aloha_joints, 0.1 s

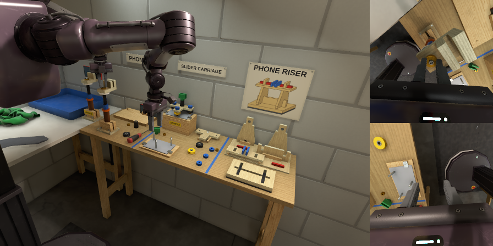R joints 108 63 -128 115 -66 -3 -128, 402 -300 211, 0 0 -100, -100 5 0, 50. L joints 117 20 -133 88 -57 26 -152, 543 138 287, 0 0 -100, 79 -62 0, 19. Torso joints 873. Base. Camera -313 -772 649, 81 38 -44, 44 -90 5
[2.037, 0.345, -2.322, 1.542, -0.995, 0.447, -2.645, 0.17, 1.881, 1.107, -2.241, 2.013, -1.159, -0.044, -2.243, 0.45, 0.873, 0.000, 0.000, 0.000]

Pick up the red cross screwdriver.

[2.036, 0.345, -2.322, 1.542, -0.996, 0.447, -2.642, 0.22, 1.879, 1.108, -2.240, 2.013, -1.159, -0.044, -2.243, 0.45, 0.874, 0.000, 0.000, 0.000]
